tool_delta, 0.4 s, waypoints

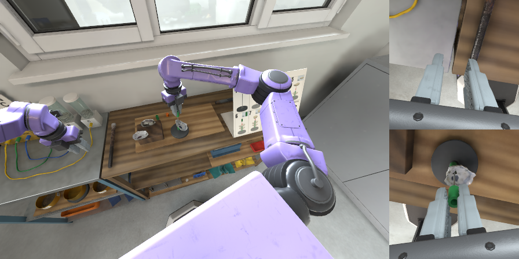R -85 450 434, -1 100 -1, 77 1 64, 15. L -470 484 254, -2 100 4, 96 1 28, 29. Camera 621, 0 81 59, 100 0 0

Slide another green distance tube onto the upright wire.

R500500521500500500496 L500500500
